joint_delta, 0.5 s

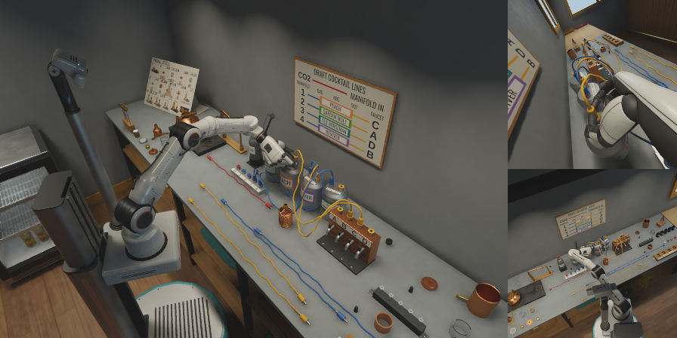R joints -39 52 64 -84 84 156, 802 300 1014, 79 1 -61, -10 -98 -14, 3, tips 22 49 154, 26 83 157, 9 65 88, -15 62 79, -32 60 72. Torso joints 540. Base. Camera 358 -1015 2029, 13 78 -61, 98 -21 -6

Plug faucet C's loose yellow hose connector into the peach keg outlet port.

R500502499500500498497t504522489i503479487m500499500r500500499l500500500
